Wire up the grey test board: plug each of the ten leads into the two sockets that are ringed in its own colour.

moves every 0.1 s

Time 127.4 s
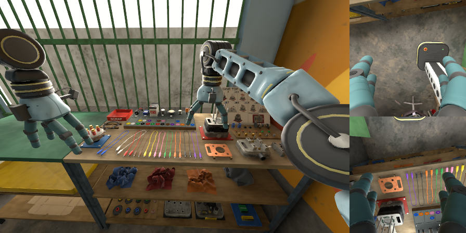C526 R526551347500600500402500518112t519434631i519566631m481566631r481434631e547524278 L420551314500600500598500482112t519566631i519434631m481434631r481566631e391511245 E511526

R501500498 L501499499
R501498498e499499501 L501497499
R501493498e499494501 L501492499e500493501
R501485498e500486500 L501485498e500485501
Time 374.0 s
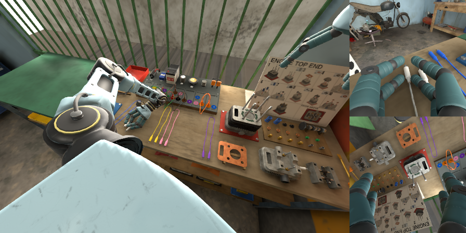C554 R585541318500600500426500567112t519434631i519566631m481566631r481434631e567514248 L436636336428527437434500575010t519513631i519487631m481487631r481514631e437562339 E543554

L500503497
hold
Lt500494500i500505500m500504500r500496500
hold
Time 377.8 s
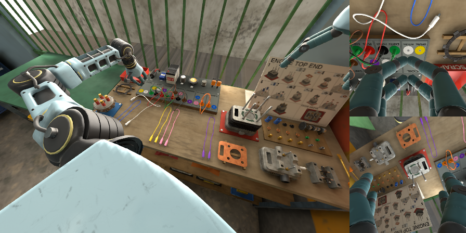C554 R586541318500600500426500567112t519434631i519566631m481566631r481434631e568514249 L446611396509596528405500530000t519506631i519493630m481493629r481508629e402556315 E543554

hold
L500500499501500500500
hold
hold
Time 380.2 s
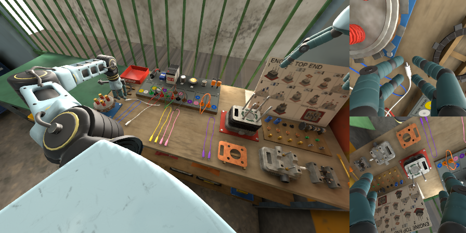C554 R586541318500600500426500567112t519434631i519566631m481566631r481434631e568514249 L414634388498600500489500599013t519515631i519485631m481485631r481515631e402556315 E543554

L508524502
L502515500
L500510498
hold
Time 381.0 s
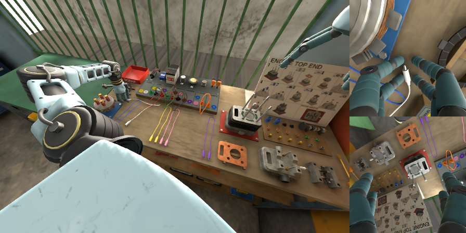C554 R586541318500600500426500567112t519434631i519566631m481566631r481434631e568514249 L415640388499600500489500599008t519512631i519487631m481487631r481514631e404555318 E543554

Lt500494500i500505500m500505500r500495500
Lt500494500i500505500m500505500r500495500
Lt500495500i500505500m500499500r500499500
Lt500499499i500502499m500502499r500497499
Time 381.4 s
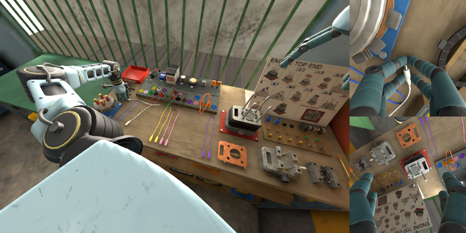C554 R586541318500600500426500567112t519434631i519566631m481566631r481434631e568514249 L415640388499600500489500599000t519506632i519492632m481488631r481512632e404555318 E543554

Lt500497498i500506497m500507497r500492497
Lt500496498i500507497m500509497r500491497
Lt500495498i500507497r500491497
Lt500496498i500506497
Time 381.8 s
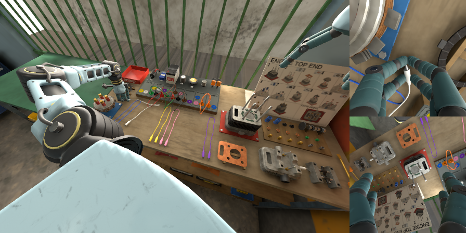C554 R586541318500600500426500567112t519434631i519566631m481566631r481434631e568514249 L415640388499600500489500599000t519506631i519493631m481490631r481512631e404555318 E543554

hold
hold
L499498498
L502493495e498496500
L514487482499494500500t500498499i500503498m500505498r500494498e490496488
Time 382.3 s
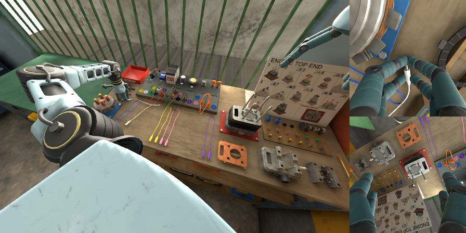C554 R586541318500600500426500567112t519434631i519566631m481566631r481434631e568514248 L415639388499600500489500599000t519505630i519493630m481490631r481511631e404555318 E543554

L528482466500488500500
L533484450500480500500i500503499
L530490441500475500500
L526496435500472500500e479502460
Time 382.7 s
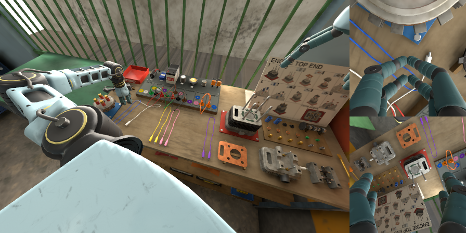C554 R586541318500600500426500567112t519434631i519566631m481566631r481434631e568514248 L425635375498600500471499596000t519506630i519492630m481493630r481507630e397554308 E543554

L524499434499471500500e482502461
L524501433499471499500e485502462
L524501433499471499500e488500464
L525503433499471499500e490499466
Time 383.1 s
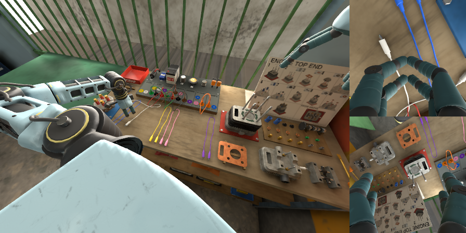C554 R586542318500600500426500567112t519434631i519566631m481566631r481434631e568514249 L433635353498600500441499581000t519506630i519492631m481493629r481507630e392554294 E543554

L525505435499472499500t500499499e493500470
L523510444499475499500e495500478
L519513455499480499500e498502487
L512510472t500501500i500500499m500499500r500501500
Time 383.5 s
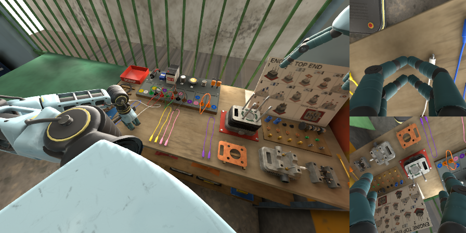C554 R586541318500600500426500567112t519434631i519566631m481566631r481434631e568514249 L440638334499600499420499560000t519506630i519493630m481493629r481507630e389554286 E543554

L506505486499494500500t500506501i500495500m500495501r500504501
L502501495t500508501i500492501m500493502r500507502
Lm500493501r500506501
hold
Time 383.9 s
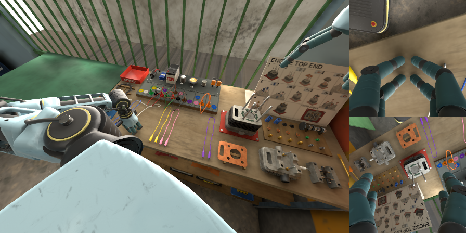C554 R586541318500600500426500567112t519434631i519566631m481566631r481434631e567514249 L442639331499600498417500556010t519514631i519487631m481487631r481513631e389554285 E543554

Lm500498500
hold
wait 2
L500494499t500499500i500501500m500501500r500499500
L500486500500501500500
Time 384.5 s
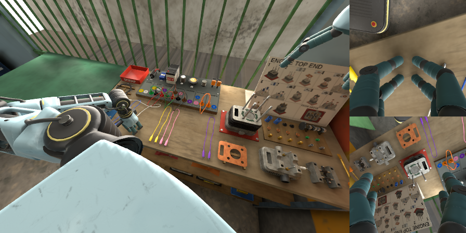C554 R586541318500600500426500567112t519434631i519566631m481566631r481434631e567514249 L442638331499600498417500556012t519514631i519485631m481486631r481514631e389554285 E543554

L498471507498502501500
L495459516495505503500i500501500e501498508
L491455530492508506500e506500527
L488458540489511509500e510500542
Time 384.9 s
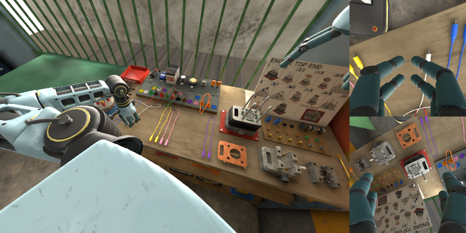C554 R586541318500600500426500567112t519434631i519566631m481566631r481434631e568514249 L440626337494600493421500561011t519514631i519486631m481486631r481514631e390554287 E543554

L486466549487513511500e518497558
L486473554486514513500e524495563
L486482557486515514500
L486490558487516516500
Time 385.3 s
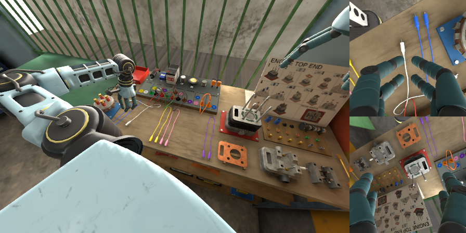C554 R586542318500600500426500567112t519434631i519566631m481566631r481434631e568514248 L434618355478595478432501573011t519514631i519487631m481486631r481514631e396552306 E543554

L486498559487517517500
L486505559488517517500
L486511558489517518500
L487515556491516518500
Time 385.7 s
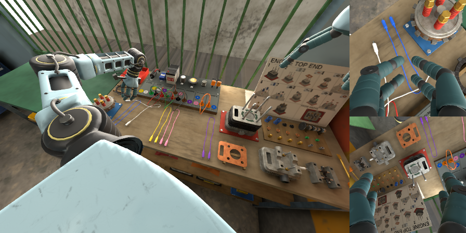C554 R586542318500600500426500567112t519434631i519566631m481566631r481434631e568513248 L429620375456585471446502584011t519514631i519487631m481486631r481514631e412551326 E543554

L489516549493514516500
L491514539495512513500
L494509524497508509500
hold
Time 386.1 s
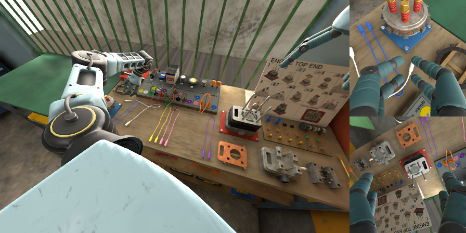C554 R585542318500600500426500567112t519434631i519566631m481566631r481434631e568513248 L425624387442576471456501590011t519514631i519487631m481486631r481514631e429554336 E543554

L499500503501502502500
L499499500
hold
hold
hold
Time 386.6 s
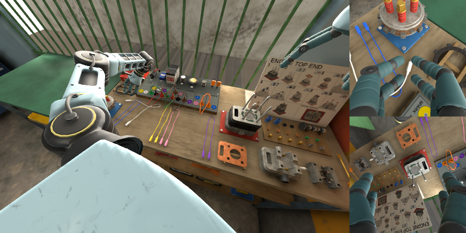C554 R585542318500600500426500567112t519434631i519566631m481566631r481434631e568513248 L425624388441576472458500591011t519514631i519487631m481486631r481514631e430555337 E543554

hold
R499503497e498507503 L500498498e502501501
R499507497e498511503 Le500504500
R500513497e498517503 Le498508500
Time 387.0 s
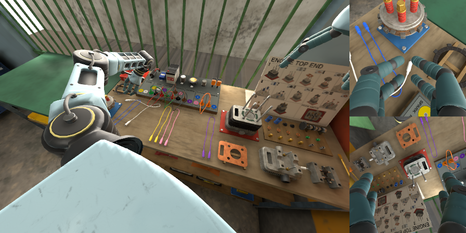C554 R585542318500600500426500567112t519434631i519566631m481566631r481434631e568513248 L425623388441576472458500591011t519514631i519487631m481486631r481514631e430553337 E543554

R500517497e499520502 Le497513499
R500521496e499524502 Le496515499
R500522496e499525502 Le496517499
R500521496e499524502 Le497517499
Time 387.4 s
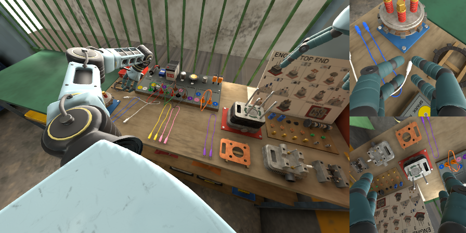C554 R586541318500600500426500567112t519434631i519566631m481566631r481434631e568514248 L425617388441576472458500591011t519514631i519487631m481486631r481514631e428552336 E543554

R499518497e499521502 L500499498e498515499
R499515497e499517502 Le500512500
Re499512502
hold
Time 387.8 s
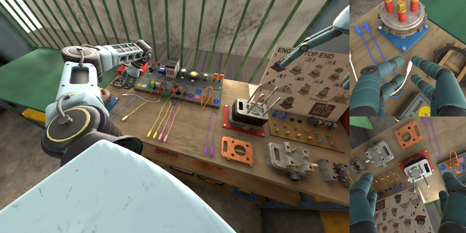C554 R585541318500600500426500567112t519434631i519566631m481566631r481434631e568514248 L425611388441576472458500591011t519514631i519487631m481486631r481514631e426550335 E543554

hold
hold
L497515496498495504500
L495529493496491508500
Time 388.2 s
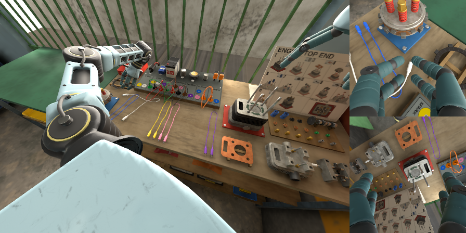C554 R586541318500600500426500567112t519434631i519566631m481566631r481434631e568514248 L425613388440574470455500589011t519514631i519487631m481486631r481514631e427551336 E543554

L494535493493492514500
R500501498 L496530496491495517500
L497520497491499516500
L499513497493500513500
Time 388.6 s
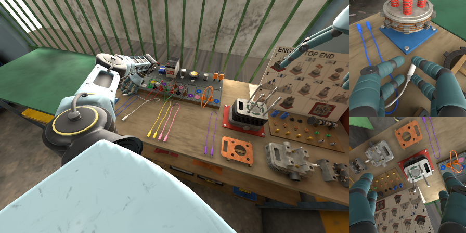C554 R585541318500600500426500567112t519434631i519566631m481566631r481434631e568514248 L423623386430559459450501586011t519514631i519487631m481486631r481514631e441559340 E543554

hold
hold
Lt500494500i500505500m500504500r500496500
L499501497
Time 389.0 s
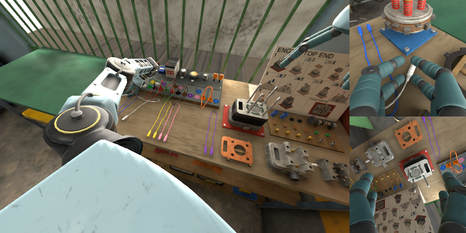C554 R585541318500600500426500567112t519434631i519566631m481566631r481434631e567514249 L423624386427554458450500587009t519512631i519487631m481487631r481514631e447562341 E543554

Lt500494500i500505500m500504500r500495500
Lt500495500i500505500m500505500r500495500
Li500505500m500505500r500494500
L499503497m500505500
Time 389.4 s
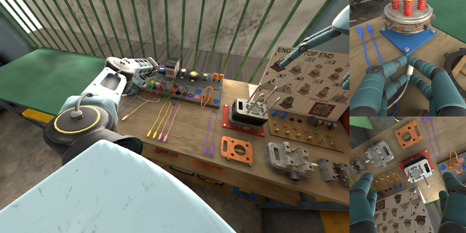C554 R585541318500600500426500567112t519434631i519566631m481566631r481434631e567514249 L423624386427554458450500587000t519506632i519493632m481492631r481512632e446562341 E543554

L499504497m500505500r500493499
Lt500495498i500506497m500504498r500493497
Li500507496m500505497
Lt500494498i500507497r500491497
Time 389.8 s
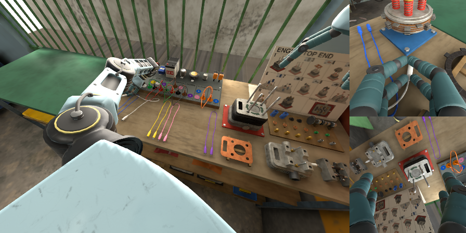C554 R585541318500600500426500567112t519434631i519566631m481566631r481434631e567514249 L422624386427554458450499587000t519505632i519493632m481494631r481512632e446562341 E543554

Lt500493497i500509496m500507497r500489496
L500504497t500490495i500514493m500511495r500485494
Lt500490495i500516492m500512494r500484493
hold
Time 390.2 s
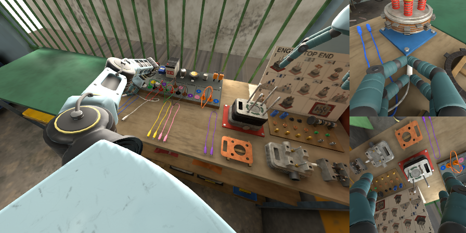C554 R585541318500600500426500567112t519434631i519566631m481566631r481434631e567514249 L422624387427554459450499587000t519504631i519493632m481495630r481511631e447562341 E543554

L500503497i500515493m500510495r500485494
L500501497t500492496i500513494m500508496r500486495
L500498497i500512495m500508497r500487496
L500493496t500493497m500507497
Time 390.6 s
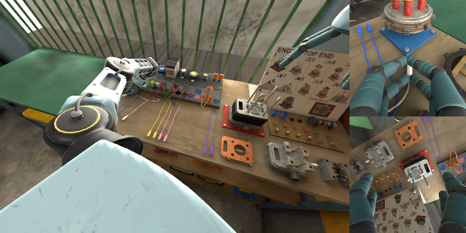C554 R585541318500600500426500567112t519434631i519566631m481566631r481434631e567514249 L423624386427554458450499587000t519504631i519493632m481495630r481511631e446562341 E543554

L501487493i500511495r500488496
L503479489499498501500m500507497r500490496
L505477485499496501500m500504498
L504482488t500494497
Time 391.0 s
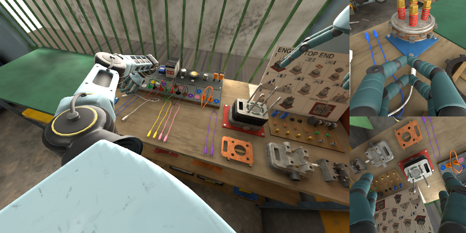C554 R585541318500600500426500567112t519434631i519566631m481566631r481434631e568514248 L424618383428554456448500586000t519504631i519493632m481496630r481507631e441558340 E543554

L503490492i500510496r500494497
Lt500496498i500507497m500502499r500497498
Lt500497498
Lm500502499
Li500506497
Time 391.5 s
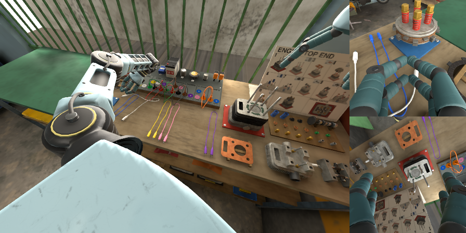C554 R585541318500600500426500567112t519434631i519566631m481566631r481434631e568514248 L424616382428553455447500585000t519505631i519493632m481495630r481508630e439556340 E543554

L497500500500501501500t500498499i500504498m500501499r500498499
L493501502499503501500t500504500i500498499m500496500r500502500
L489502504499505502500t500509500i500492500m500491501r500506501
L487503505499506501500t500510500i500491500m500491501r500507501
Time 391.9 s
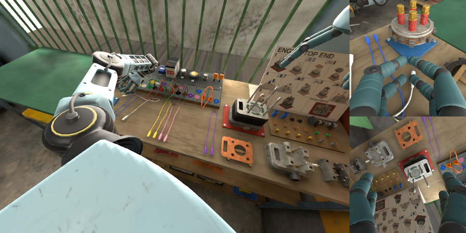C554 R585541318500600500426500567112t519434631i519566631m481566631r481434631e568514248 L422617383426552457450501587006t519512631i519489631m481489631r481511631e440557340 E543554

L489502504500505501500t500506500i500493500
hold
Li500499500r500501500
L500499499
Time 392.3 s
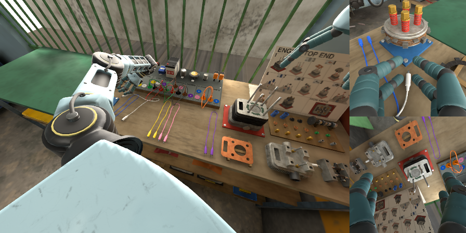C554 R585541318500600500426500567112t519434631i519566631m481566631r481434631e568514248 L420618384424551460453500588015t519516631i519484631m481485631r481515631e439557340 E543554

Lt500499500i500501500
hold
hold
L500501498
L498507497499500503500
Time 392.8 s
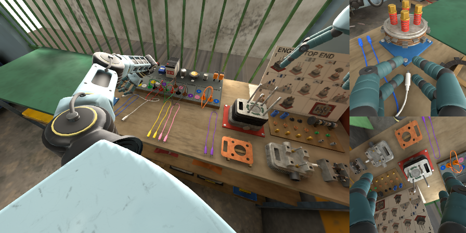C554 R585541318500600500426500567112t519434631i519566631m481566631r481434631e568514248 L420618385424551460453500588013t519515631i519485631m481485631r481515631e440557340 E543554

L496514496497500506500
L495517495497500507500
L496515496497500505500
L497509497499500503500
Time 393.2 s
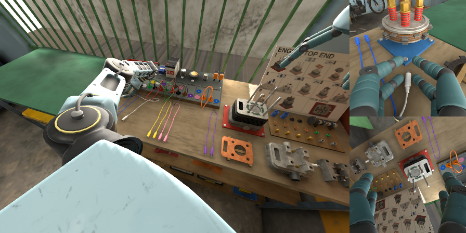C554 R585541318500600500426500567112t519434631i519566631m481566631r481434631e568514248 L418623384421545458453500588013t519515631i519485631m481485631r481515631e445563340 E543554

hold
hold
Lt500495500i500505500m500505500r500495500
hold
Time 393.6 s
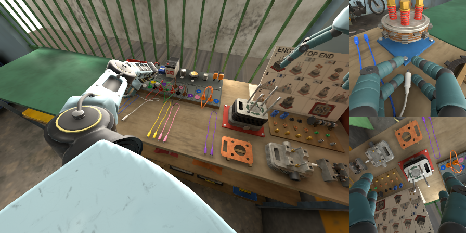C554 R585541318500600500426500567112t519434631i519566631m481566631r481434631e567514248 L418624384421544458453500588008t519512631i519487631m481486631r481514632e446564340 E543554

Lt500495500i500505500m500505500r500494500
Lt500495500i500505500m500506500r500494500
Lt500495500i500505500m500501500r500498499
L500500497t500496500i500505500
